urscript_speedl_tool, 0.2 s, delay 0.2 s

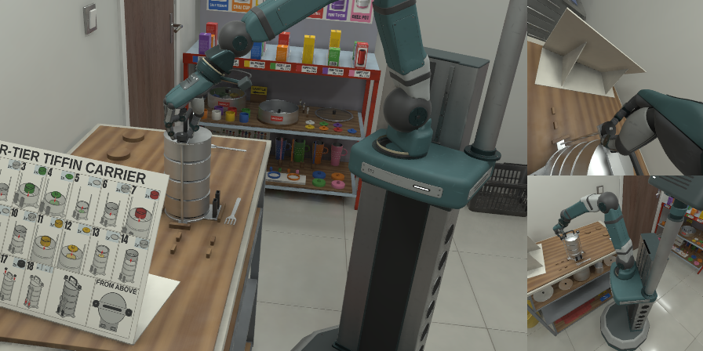R -152 472 1136, -7 99 13, -90 -1 -44, 11, tips 16 28 124, 16 64 125, 6 44 67. Base. Camera 1620, 3 45 90, 100 -6 0

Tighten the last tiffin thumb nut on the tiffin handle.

speedl(in_tool([0.009, -0.001, 0.001, -0.52, -1.12, -0.87]), a=5)
rq_move(255)
set_thumb([-0.003, -0.044, 0.016])
set_index([-0.007, 0.036, 0.017])
set_middle([0.000, 0.000, 0.000])
set_base([0.000, 0.000, 0.00])
